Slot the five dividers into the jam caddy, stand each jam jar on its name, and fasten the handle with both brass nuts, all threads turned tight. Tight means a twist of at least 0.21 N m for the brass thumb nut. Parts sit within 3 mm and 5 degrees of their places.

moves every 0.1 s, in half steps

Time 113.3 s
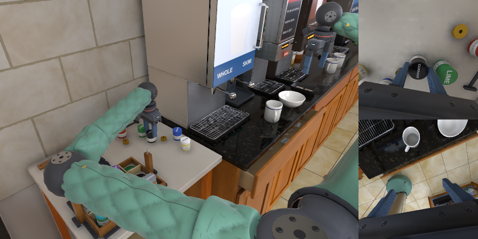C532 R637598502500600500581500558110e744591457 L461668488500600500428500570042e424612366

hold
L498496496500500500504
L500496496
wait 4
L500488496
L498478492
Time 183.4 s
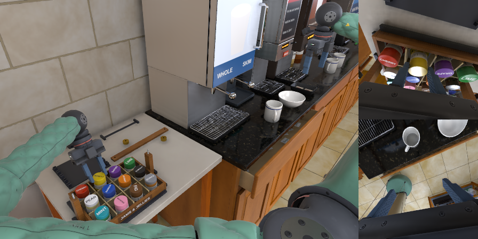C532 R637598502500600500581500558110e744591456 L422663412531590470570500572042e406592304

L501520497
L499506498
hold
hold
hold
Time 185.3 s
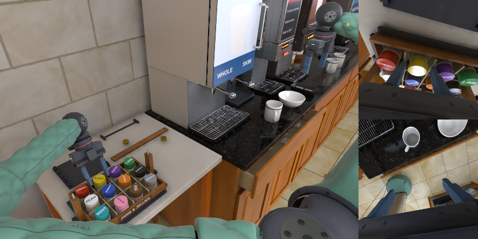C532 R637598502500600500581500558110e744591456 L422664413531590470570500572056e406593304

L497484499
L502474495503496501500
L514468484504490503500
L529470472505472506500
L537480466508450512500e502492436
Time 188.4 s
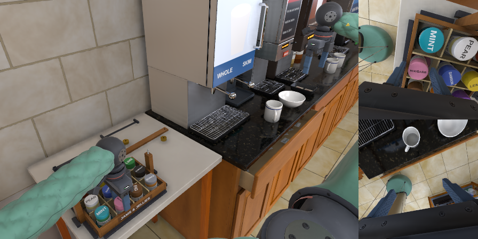C532 R637598502500600500581500558110e744590456 L446666387500600500428500570054e410592267

hold
hold
hold
L501498497500500500493
hold
L501498497500500500504
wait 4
L499494498
L497492499
L493492504
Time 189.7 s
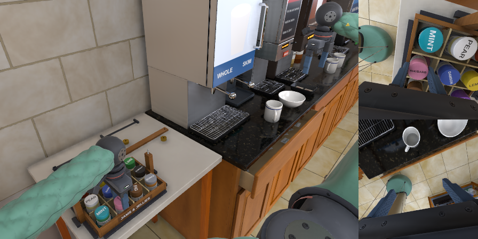C532 R637598502500600500581500558110e744590456 L446665388500600500428500570042e410592268

L492496506
L494502505
L498504501
L499502498
hold
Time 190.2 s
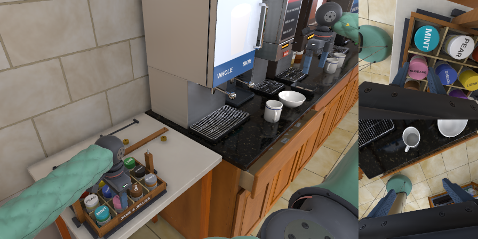C532 R637598502500600500581500558110e744590456 L445666389500600500428500570042e410592269

hold
L501500497500500500514
hold
hold
hold
hold
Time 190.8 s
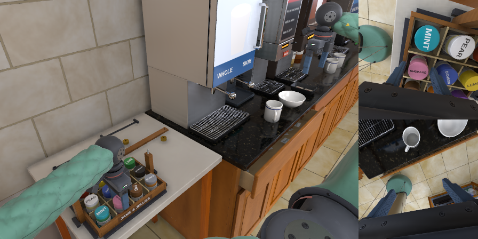C532 R637598502500600500581500558110e744590456 L445666389500600500428500570056e409592269

hold
L499490498
L499478498
L498464510e496482520
L496452533
L495454570
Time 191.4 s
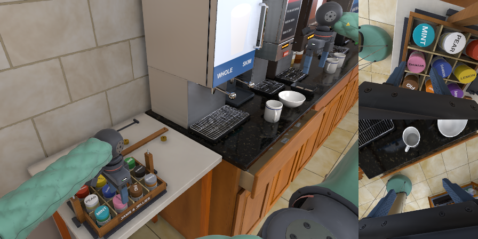C532 R637597502500600500581500558110e744590456 L444660392500600500428500570056e409589272

L489470608
L487488634e487478648
L488498640
L489498644
L489500642
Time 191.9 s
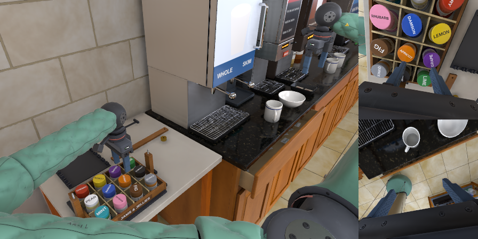C532 R637598503500600500581500558110e744590456 L441657425501600499428501570056e407585305

L487502639e515500647
L487502643e523498649
L488500636e529498638
L489502620
L488500593
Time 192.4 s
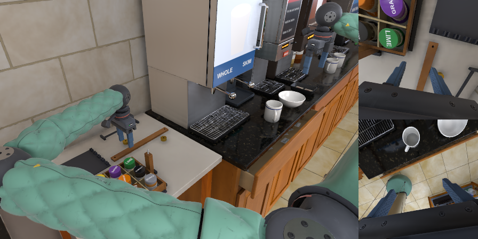C532 R637598502500600500581500558110e744591456 L438658461501600499428501570056e412584338

L493498557
L493498526
L496498506
hold
L501498497
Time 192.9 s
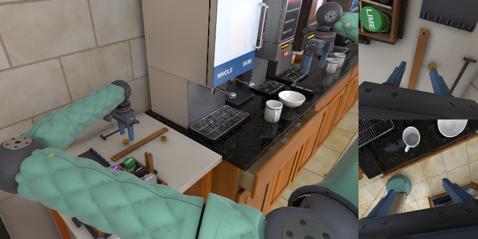C532 R637598502500600500581500558110e744590456 L437658469500600500428500570056e414585345

hold
hold
hold
L508508507500500500484
L521520519
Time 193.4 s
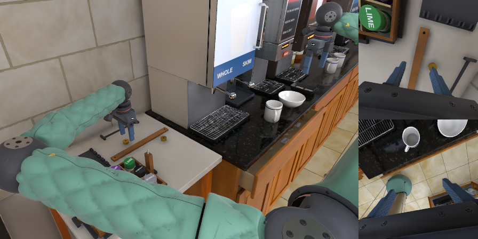C532 R637598502500600500581500558110e744590456 L438658470500600500428500570056e415586346

L539542538500498500500e524522566
L549558554e532530582
L551564553500498500500e534538581
L537556537501498502500e527536558
L520542517e518526536
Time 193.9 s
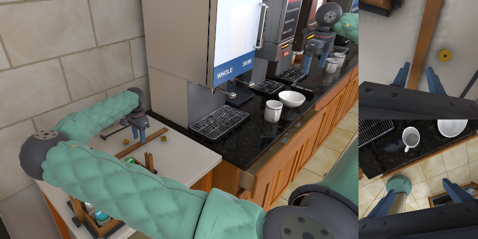C532 R637598503500600500581500558110e744590456 L449672482500600499427500569040e420592360

L505528502
L498510496
hold
L501498497
hold
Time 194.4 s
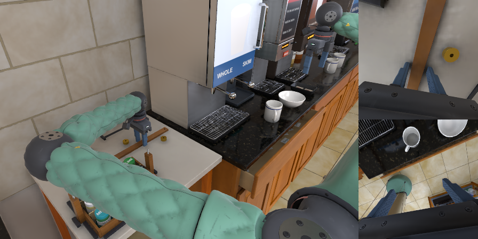C532 R637598502500600500581500558110e744591456 L450676482500600500427500568040e421593361

L499498498500500500460
hold
hold
hold
hold
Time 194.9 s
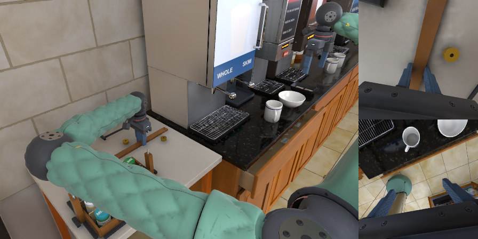C532 R637598502500600500581500558110e744591457 L450677482499600500427500568027e421593361

hold
L500482496
L499464489
L495440464
L490426431e478466446
L485424398e467466416
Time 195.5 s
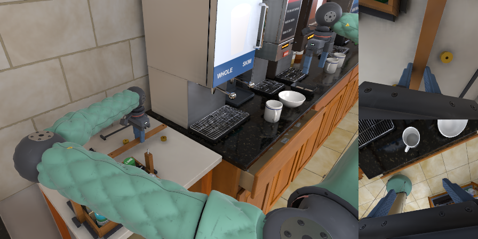C532 R637598502500600500581500558110e744591457 L449667476499600500427499568027e418588354

L482432375e462472394
L482444366499502498500e465478386
L480448362e470484383
L480450362499502498500e477488382
L480450362497502499500e481492377
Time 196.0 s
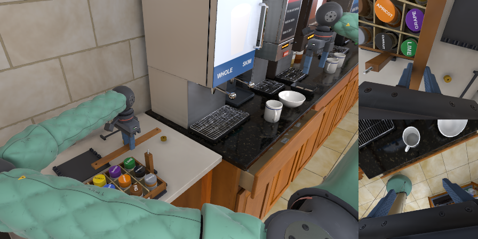C532 R637598502500600500581500558110e744591456 L444652443500600501428499569027e409582321

L480448362e487494377
L481450364499502498500e494496371
L482464375499502498500
L486478395
L490498431
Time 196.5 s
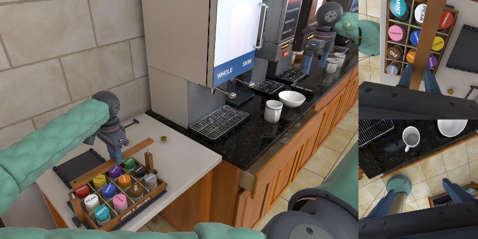C532 R637598502500600500581500558110e744591456 L440642411500600501429500570027e407581289

L495510462
L498512483
hold
hold
hold
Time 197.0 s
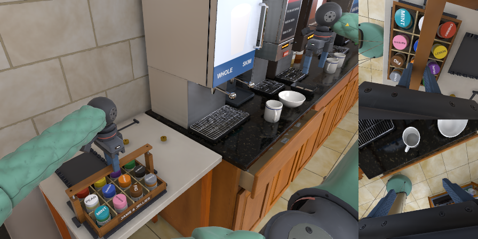C532 R637598502500600500581500558110e744591457 L439644407500600500429500570027e408583284

hold
hold
hold
L499502498501502502500
L499506498
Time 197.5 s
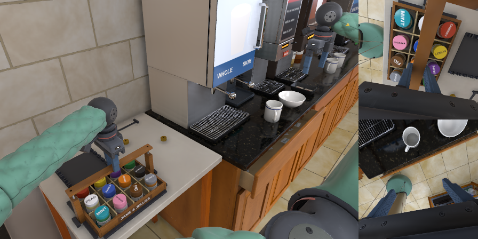C532 R637598502500600500581500558110e744591457 L439645407500600500429500571027e408583284

L499508498
L498510496
L498510496
L501510497
L499508498
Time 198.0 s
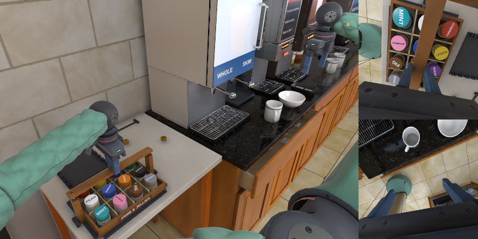C532 R637598502500600500581500558110e744591457 L439648407500600500430500571027e407584284

L499510498
L498510496
L501510497
L501508497
hold
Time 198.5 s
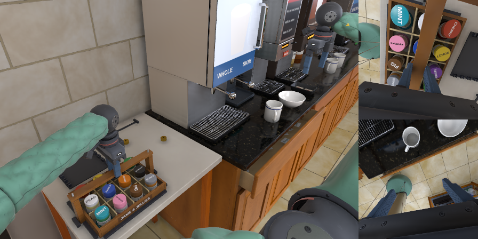C532 R637598502500600500581500558110e744591457 L439650407500600500429500571027e407585284

hold
hold
L498498496500500500514
hold
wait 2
L501492497
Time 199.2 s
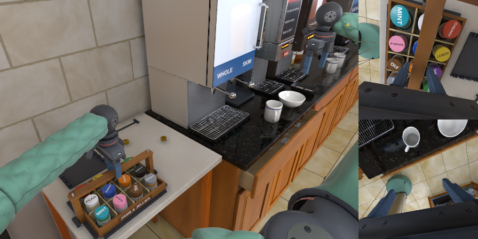C532 R637598502500600500581500558110e744591457 L439650407500600500429500571041e407586284

L501480497e500488509
L498472510500496500500
L496468531500490500500
L493478562500472500500
L491500594500448500500e498486606
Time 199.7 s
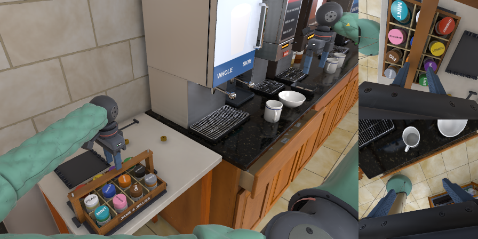C532 R637598502500600500581500558110e744591457 L438645413500600500423500564041e407582291

L489520613500426500500e500488621
L489528615500412500500e505498625
L489532611503404501500e509504621
L489532604503400501500e514506616
L488530602503398501500e518510616
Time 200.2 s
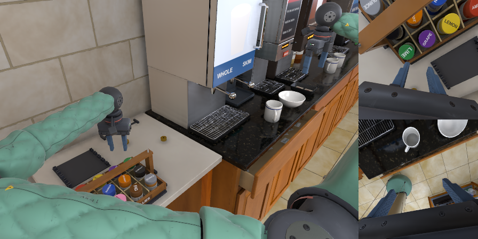C532 R637598502500600500581500558110e744591457 L435652443500600499400500492041e408581319

L489530604503398501500e522512616
L488532606501400502500e527518616
L488534614500402500500e534518622
L487532607502416499500e537520614
L489532593503432501500
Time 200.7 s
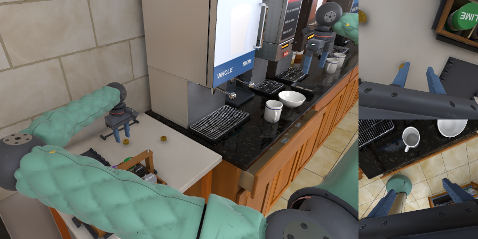C532 R637598502500600500581500558110e744591457 L432661471501600499440500420041e415583347

L491528572501452502500
L494520546503474501500
L496514522503488501500
hold
hold
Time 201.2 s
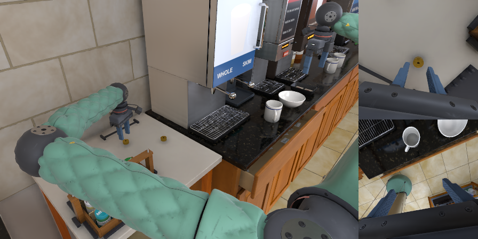C532 R637598502500600500581500558110e744591456 L431667483500600500462500408041e420587358

L501498497
hold
hold
hold
L500504496
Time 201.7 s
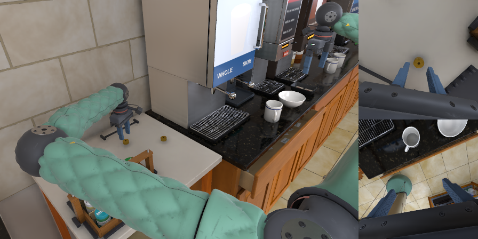C532 R637598502500600500581500558110e744591456 L431667483500600500461500408041e420587358

L500512496
L500524496
L498532496e508520521
L498532496
L499524498
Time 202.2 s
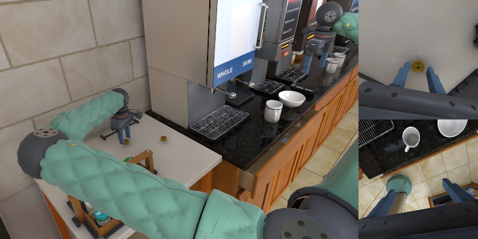C532 R637598502500600500581500558110e744591456 L431673483500600500461500408041e420590359

L501518497
L501512497
hold
L498500496
hold
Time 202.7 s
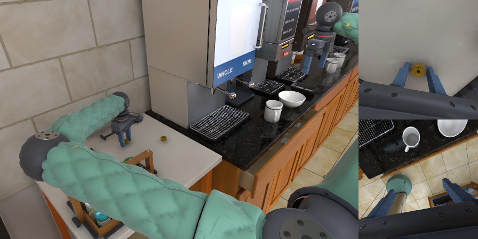C532 R637598502500600500581500558110e744591456 L431677483500600500461500408041e420592359

hold
L501496497500500500460
hold
hold
hold
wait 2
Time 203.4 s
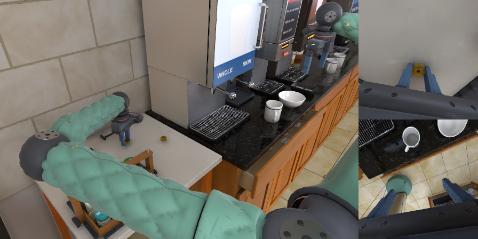C532 R637598502500600500581500558110e744591456 L431677483500600500461500408027e420592359

L498488496
L501478493
L510464479500494500500
L523456462500486500500e494478483
L539442440500472500500e487466466
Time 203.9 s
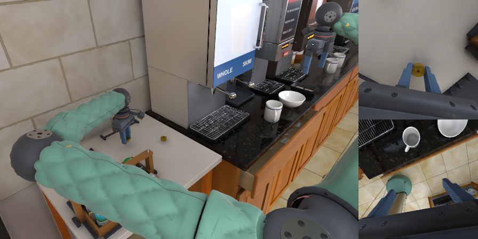C532 R637598502500600500581500558110e744591456 L434670478500600500468500405027e418588355

L552434420500460500500e482460446
L560426410500446500500e482460442
L563426403499436498500e483460435
L563426403499432498500e486460437
L564426401499430498500e489460438
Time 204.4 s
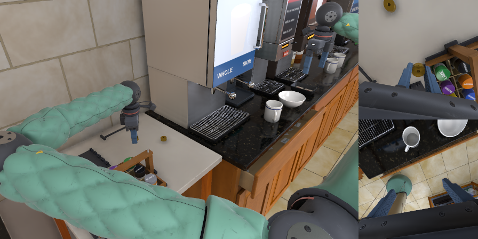C532 R637598502500600500581500558110e744591456 L450651455499600501519501402027e413576337

L562428404499434498500e492464444
L560430410499442498500e495468449
L554438419499454498500e498470456
L545448433499466498500
L529464452499478498500
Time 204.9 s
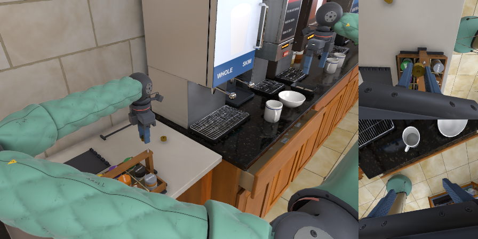C532 R637598502500600500581500558110e744591457 L463636435500600501558501418027e411567321

L518476469499488498500
L508488485
L502494495500498500500
hold
hold
L500496496
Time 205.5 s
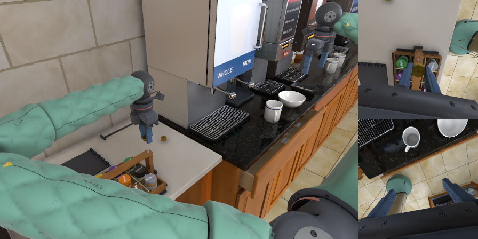C532 R637598502500600500581500558110e744591457 L465635433500600500561500421027e411566318

hold
hold
hold
L499510498
L499522498
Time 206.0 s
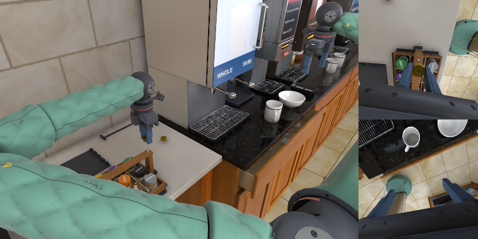C532 R637598502500600500581500558110e744591457 L465636433500600500561500421027e411566318

L500538496
L500544496
L500540496e500514518
L499524498
L501514497
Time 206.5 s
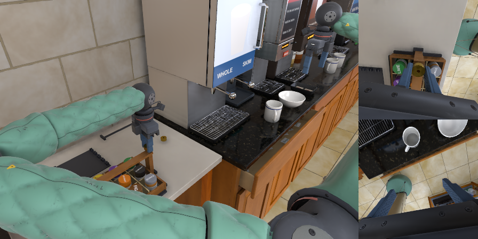C532 R637598502500600500581500558110e744591457 L465645433500600500561500420027e410569320

L500512496
L500508496500500500500
hold
hold
L499498498500514500500
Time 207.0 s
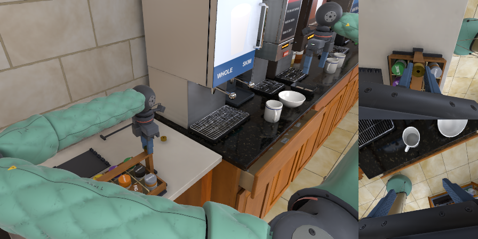C532 R637598502500600500581500558110e744591457 L465647432500600500560500420026e410570320

L499498498500530500500
L499498498500564500500
L499498498500592500500e499510512
L499498498500608500500
L499498498500612500500e499512512
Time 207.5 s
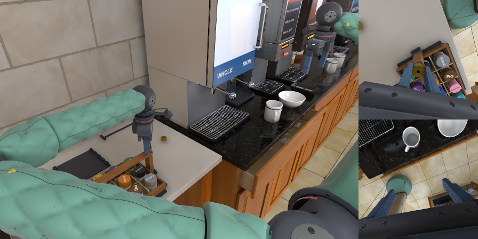C532 R637598502500600500581500558110e744591457 L465647432500600500495500400026e410572320

L499498498500614500500
L499498498500614500500e499508507
L499498498500612500500
L499498498500612500500
L499498498500614500500e499514512
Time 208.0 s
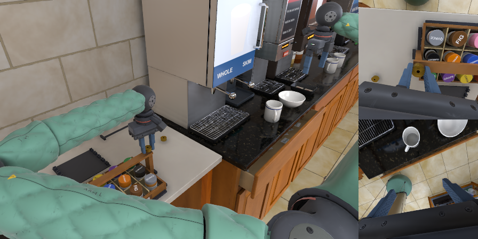C532 R637598502500600500581500558110e744591457 L465647432500600500413500451026e409576320

L499498498500614500500
L499498498500612500500e500506509
L499498498500612500500
L499498498500612500500
L499498498500612500500e501508511
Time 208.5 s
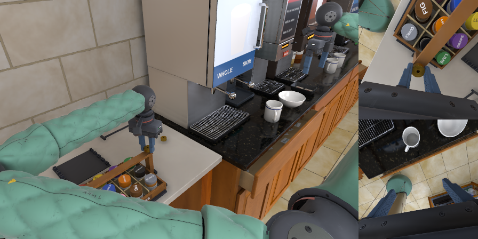C532 R637598502500600500581500558110e744591457 L465647432500600500412500547026e409578320

L499498498500612500500
L499498498500610500500
L499498498500612500500e498514510
L499498498500610500500
L499496498500610500500e501506511
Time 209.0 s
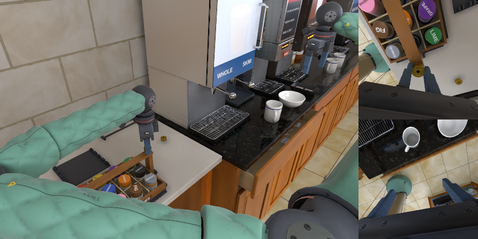C532 R637598502500600500581500558110e744591457 L465647432500600500490500600026e409580320

L501496497500612500500
L501496497500612500500e501508511
L501496497500612500500
L501496497500612500500e501506511
L501496497500612500500
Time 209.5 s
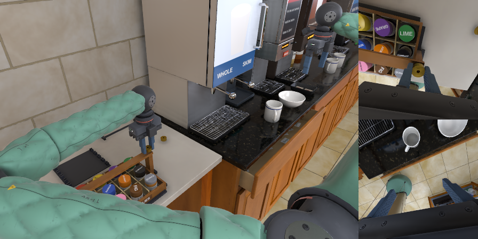C532 R637598502500600500581500558110e744591457 L465647432500600500578500562026e408582320

L501496497500612500500e502508513
L499496498500612500500
L499496498500610500500e502508513
L498496496500602500500
L499496498500566500500
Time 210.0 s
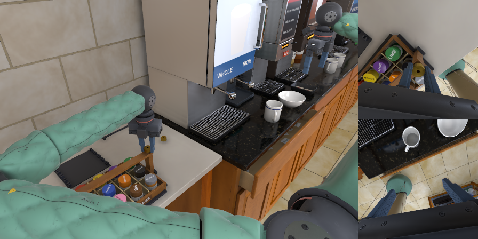C532 R637598502500600500581500558110e744591457 L465647432500600500596500473026e408584319

L499496498500528500500
L499496498500506500500
hold
hold
L499496498500486500510e502492508
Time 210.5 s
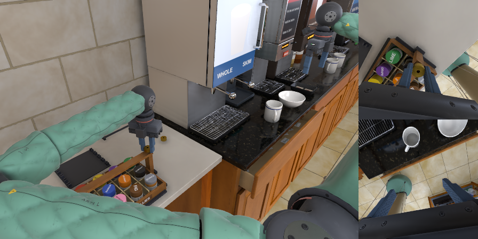C532 R637598502500600500581500558110e744591457 L465647432500600500595500468026e408584319

L499496498500466500500
L498496496500434500500
L500498496500404500500
L500498496500388500500e503492510
L500498496500382500500
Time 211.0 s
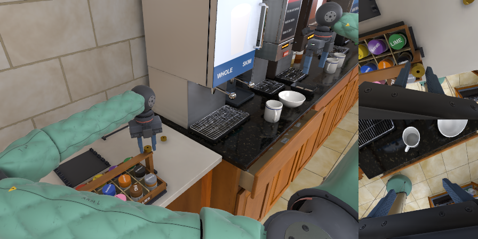C532 R637598502500600500581500558110e744591457 L465647433500600500592500539036e408583319

L500496496500386500500
L501498497500384500500e502498513
L499498498500384500500
L499498498500386500500e503494514
L500500496500384500500
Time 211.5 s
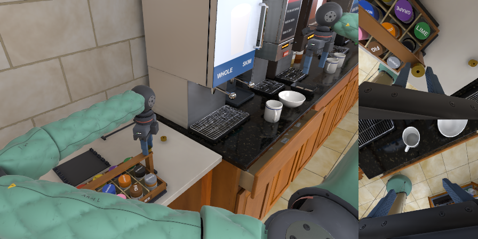C532 R637598502500600500581500558110e744591457 L465647433500600500514500599036e408581319

L501496497500384500500e504490512
L500498496500384500500
L499496498500384500500e504490512
L499496498500386500500
L499498498500382500500e503490510
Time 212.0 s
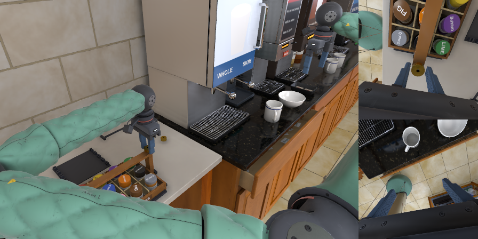C532 R637598502500600500581500558110e744591457 L465647433500600500423500564036e409578320

L500500496500382500500
L500498496500384500500
L501496497500386500500e502496513
L499496498500384500500
L499496498500386500500e504488512
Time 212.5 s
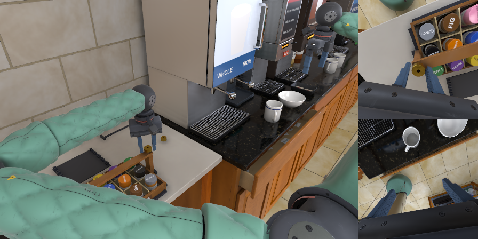C532 R637598502500600500581500558110e744591457 L465647433500600500406500467036e409576320

L500500496500384500500
L500498496500384500500e504488507
L500498496500384500500
L499496498501382502500
L499498498500386500500e503490510
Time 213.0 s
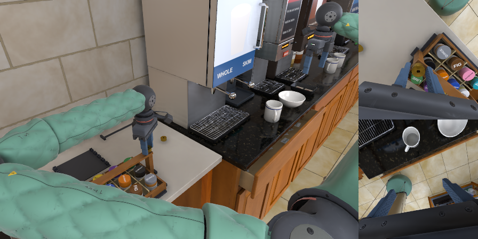C532 R637598502500600500581500558110e744591457 L465647433500600500480500402036e410574320

L501498497500384500500
L500496496500386500500
L500496496501384502500e503492510
L498498496503392501500
L499498498502430499500
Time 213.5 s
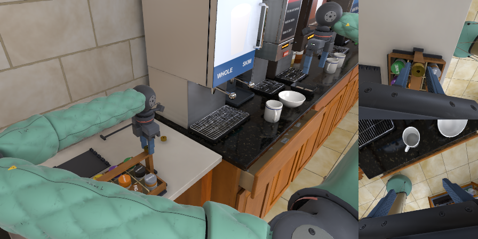C532 R637598502500600500581500558110e744591457 L465647432500600500570500429036e410571320

L498498496500472500500
hold
L501498497
L501498497500504500464
L501498497500514500500e501500511
